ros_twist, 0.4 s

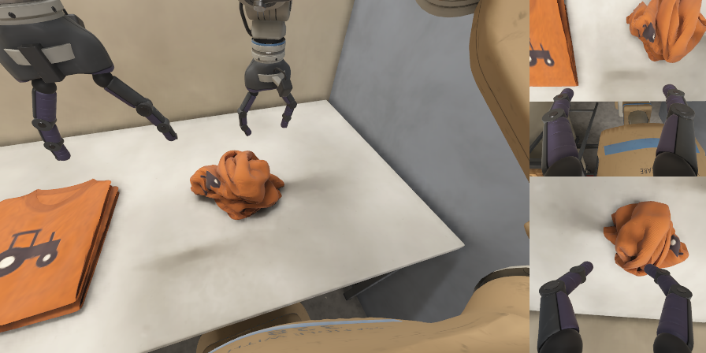R 487 -151 1010, 0 0 -100, -4 100 0, 75, tips 0 -44 147, 0 47 147. L 394 115 1099, 0 0 -100, 0 -100 0, 126, tips 0 75 146, 0 -74 147. Base. Head -18 49. Camera 104 -23 1289, 63 -20 -75, -30 -95 0

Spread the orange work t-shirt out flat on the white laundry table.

right_twist: {linear: {x: -0.005, y: -0.019, z: -0.027}, angular: {x: 0.04, y: -0.03, z: 0.50}}
right_gripper: {position: 0.055}
right_thumb: {thumb_x: 0.000, thumb_y: -0.003, thumb_z: 0.000}
right_index: {index_x: 0.000, index_y: -0.008, index_z: 0.000}
left_twist: {linear: {x: 0.000, y: 0.000, z: 0.000}, angular: {x: 0.00, y: 0.00, z: 0.00}}
left_gripper: {position: 0.126}
left_thumb: {thumb_x: 0.000, thumb_y: 0.000, thumb_z: 0.000}
left_index: {index_x: 0.000, index_y: 0.000, index_z: 0.000}
cmd_vel: {linear: {x: 0.000, y: 0.000}, angular: {z: 0.000}}
head: {pan: 0.00, tilt: 0.00}
